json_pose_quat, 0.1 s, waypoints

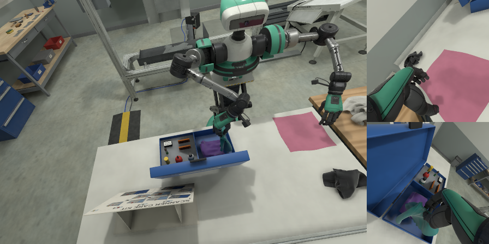R 500 -206 1029, 1 10 -99, -1 -99 -10, 0, tips 16 42 122, 21 56 125, 5 56 124, -12 52 122, -28 55 110. L 462 360 953, 1 -1 -100, -91 41 -1, 72, tips 15 -3 125, 21 -90 126, 4 -90 125, -12 -91 122, -27 -89 109. Base. Camera 974 -364 1781, -62 -4 -78, 12 98 -14
{"right": {"position": [0.500, -0.206, 1.029], "rotation": [0.050, -0.999, 0.006, -0.003], "gripper": 0.000, "thumb": [0.016, 0.042, 0.122], "index": [0.021, 0.056, 0.125], "middle": [0.005, 0.056, 0.124], "ring": [-0.012, 0.052, 0.122], "little": [-0.028, 0.055, 0.110]}, "left": {"position": [0.462, 0.360, 0.953], "rotation": [0.001, -0.545, 0.838, -0.004], "gripper": 0.072, "thumb": [0.015, -0.003, 0.125], "index": [0.021, -0.090, 0.126], "middle": [0.004, -0.090, 0.125], "ring": [-0.012, -0.091, 0.122], "little": [-0.027, -0.089, 0.109]}, "base": [0.000, 0.000, 0.000]}

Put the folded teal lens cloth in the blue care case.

{"right": {"position": [0.500, -0.201, 1.023], "rotation": [0.045, -0.999, 0.005, -0.005], "thumb": [0.016, 0.048, 0.119], "index": [0.021, 0.051, 0.122], "middle": [0.005, 0.054, 0.123], "ring": [-0.012, 0.053, 0.122], "little": [-0.028, 0.054, 0.110]}, "left": {"position": [0.463, 0.360, 0.953], "gripper": 0.073, "index": [0.021, -0.090, 0.125], "middle": [0.004, -0.091, 0.125], "little": [-0.027, -0.092, 0.108]}}
